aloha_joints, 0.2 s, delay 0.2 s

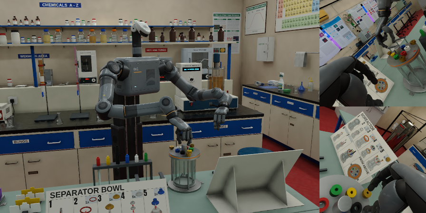R joints 30 35 -44 101 19 -70 47, 614 -115 262, 1 0 -100, 99 13 0, 18, tips 16 23 124, 26 70 125, 6 44 75, -13 40 66. L joints 16 42 -15 100 83 -58 -44, 590 185 281, 17 -30 -94, -47 81 -35, 19, tips 16 -22 123, 26 -71 125, 6 -44 74, -13 -41 66. Torso joints 828. Base. Camera 1611 -1080 730, -76 62 -20, 63 77 -2
[0.280, 0.733, -0.253, 1.750, 1.447, -1.004, -0.773, 0.20, 0.016, -0.022, 0.123, 0.026, -0.071, 0.125, 0.006, -0.044, 0.074, -0.013, -0.041, 0.066, 0.520, 0.615, -0.762, 1.769, 0.340, -1.218, 0.819, 0.19, 0.016, 0.023, 0.124, 0.026, 0.070, 0.125, 0.006, 0.044, 0.075, -0.013, 0.040, 0.066, 0.828, 0.000, 0.000, 0.000]

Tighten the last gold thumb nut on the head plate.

[0.280, 0.733, -0.254, 1.749, 1.446, -1.004, -0.774, 0.20, 0.017, -0.022, 0.123, 0.026, -0.071, 0.125, 0.006, -0.044, 0.074, -0.013, -0.041, 0.066, 0.516, 0.729, -0.756, 1.851, 0.573, -1.096, 0.521, 0.19, 0.016, 0.022, 0.124, 0.025, 0.069, 0.125, 0.006, 0.044, 0.074, -0.013, 0.040, 0.066, 0.828, 0.000, 0.000, 0.000]
